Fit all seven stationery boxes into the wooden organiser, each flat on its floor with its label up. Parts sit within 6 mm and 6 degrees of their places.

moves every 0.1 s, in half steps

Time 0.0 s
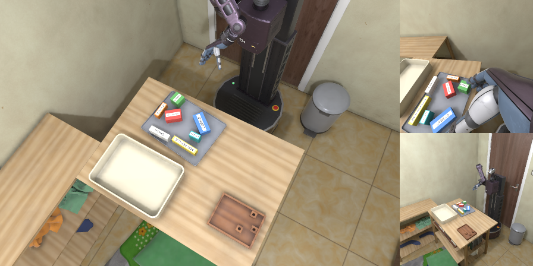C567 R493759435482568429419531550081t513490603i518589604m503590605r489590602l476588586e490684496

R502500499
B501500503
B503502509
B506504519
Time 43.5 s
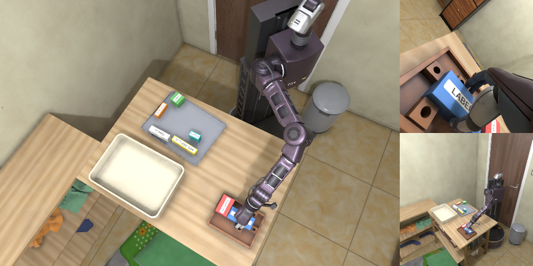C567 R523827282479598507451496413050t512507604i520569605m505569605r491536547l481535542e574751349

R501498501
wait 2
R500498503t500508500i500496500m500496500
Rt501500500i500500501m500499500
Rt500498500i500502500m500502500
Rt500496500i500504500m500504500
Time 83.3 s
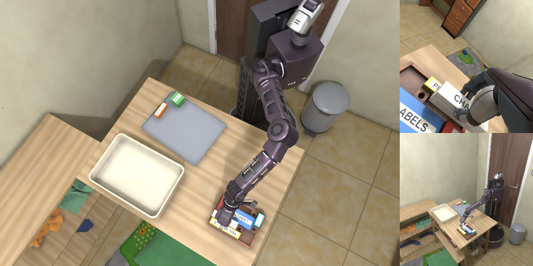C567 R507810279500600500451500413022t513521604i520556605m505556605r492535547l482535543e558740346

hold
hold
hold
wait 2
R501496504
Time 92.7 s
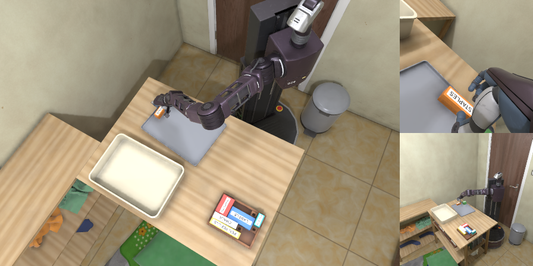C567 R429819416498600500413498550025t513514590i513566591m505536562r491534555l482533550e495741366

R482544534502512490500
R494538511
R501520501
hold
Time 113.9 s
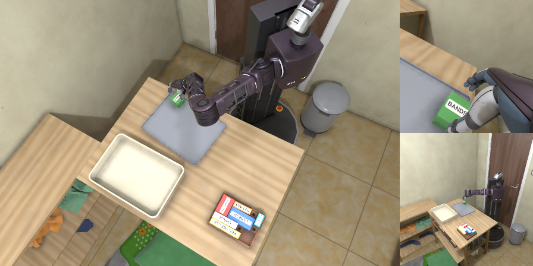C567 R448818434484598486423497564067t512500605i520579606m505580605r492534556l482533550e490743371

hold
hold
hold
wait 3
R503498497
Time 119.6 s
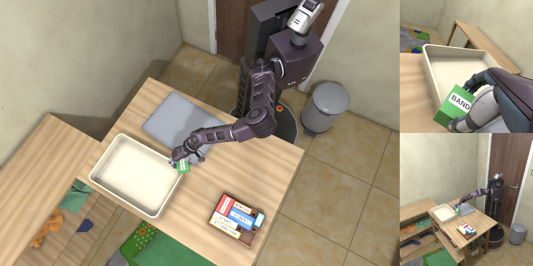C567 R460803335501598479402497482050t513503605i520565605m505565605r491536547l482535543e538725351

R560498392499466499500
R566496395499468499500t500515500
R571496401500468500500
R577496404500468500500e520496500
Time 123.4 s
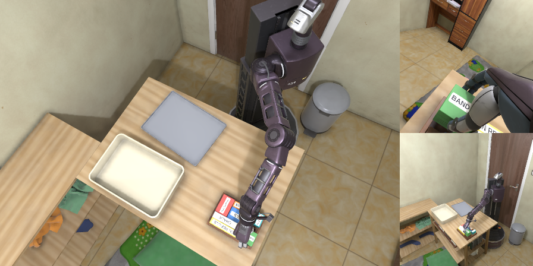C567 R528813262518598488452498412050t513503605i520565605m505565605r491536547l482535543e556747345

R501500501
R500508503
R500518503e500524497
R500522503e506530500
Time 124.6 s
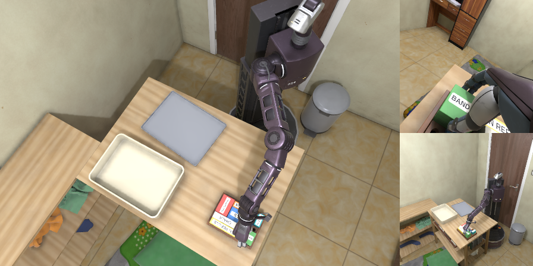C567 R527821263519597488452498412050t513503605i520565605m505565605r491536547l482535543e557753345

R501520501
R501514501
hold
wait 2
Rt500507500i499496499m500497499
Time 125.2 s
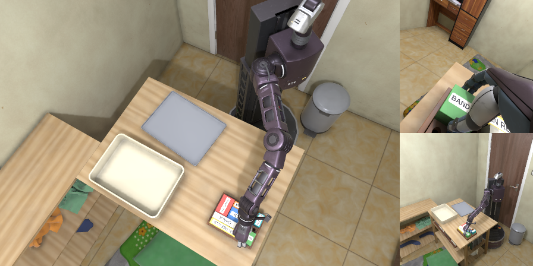C567 R528823263519597488452498412051t512502605i520565605m505565605r491536547l482535543e556755345

Rt500501500i500499500m500499500
Rt500498500i500502500m500502500
Rt500496500i500504500m500504500
Rt500490499i500517500m500517500r500500501l500500501
Rt500490498i500523498m500523500r501498503l500499503
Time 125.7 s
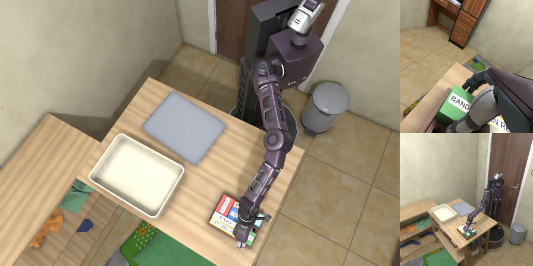C567 R528823263519597488452498412063t512496605i520572606m505572605r491536547l482535543e556755345

Ri500517498m500518500r500499505
Rr500499503l501498503
Rm500502500l501499503
Rr500500502l501499502
hold
Rr500500502l500500502
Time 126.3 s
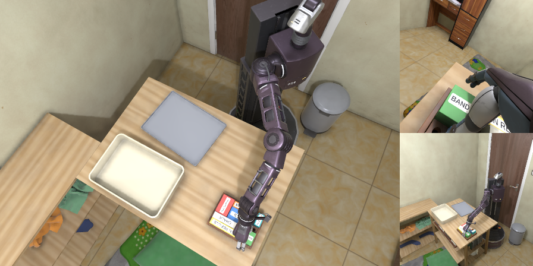C567 R528823263519597488452498412081t512490603i521589604m505590605r492534553l482532548e556755345

Rr500500502
hold
Rr500500501
Rr500500501
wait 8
R500486503
R500466503
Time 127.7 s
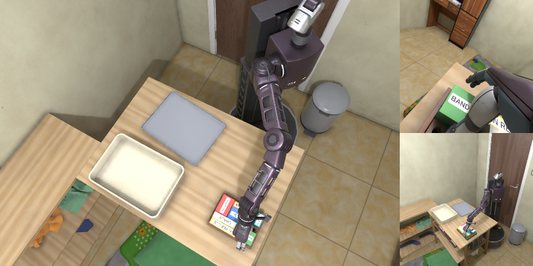C567 R528823263519597488452498412081t512490603i521589604m505590605r492534556l482533550e556755345

R501436504
R503410506499500501500
R500398517493502507500
R495402538487502515500
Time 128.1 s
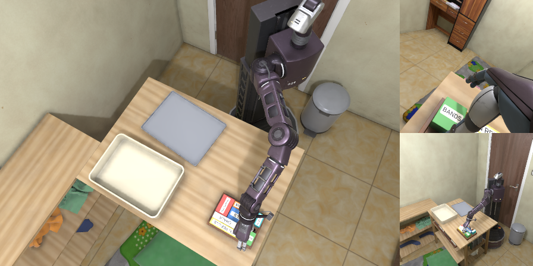C567 R527808263518597486452496413081t512490603i521589604m505590605r492534556l482533550e560744346

R493422556481502524500
R493450565481504527500
R492472561483504525500e562472529
R492482549485504522500e556494524
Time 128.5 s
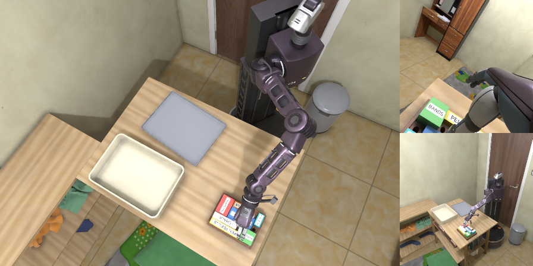C567 R525796274502596473451478415081t512490603i521589604m505590605r492534556l482533550e573732352

R495488535490502515500e538500516
hold
hold
hold
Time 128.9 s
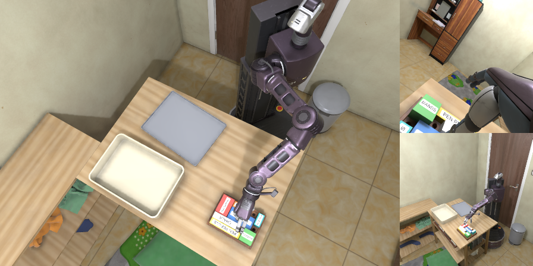C567 R524795278495595469452471417081t512490603i521589604m505590605r492534556l482533550e578732354

hold
hold
hold
hold
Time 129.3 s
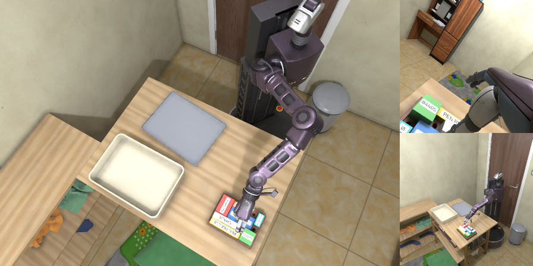C567 R524795278495595469452471417081t512490603i521589604m505590605r492534556l482533550e578732354

hold
hold
hold
hold
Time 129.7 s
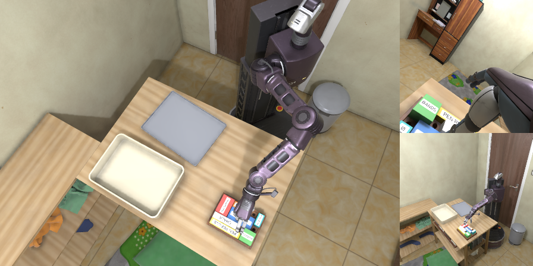C567 R524795277495595469452471417081t512490603i521589604m505590605r492534556l482533550e578732354

done
